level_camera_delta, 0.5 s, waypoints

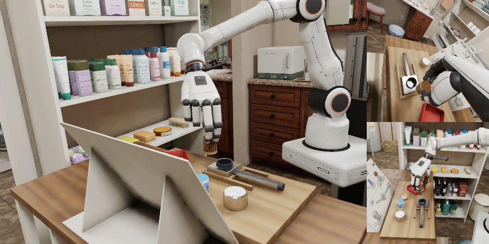R 61 295 859, 0 100 0, 10 0 -99, 34, tips 21 38 177, 34 93 178, 9 93 178, -14 60 80, -31 60 72. Base. Camera 446, -2 28 96, 100 6 0

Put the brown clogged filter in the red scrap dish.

R411501538500500500485t501511498i499494499m500495498r500500500l501499501 B500500500
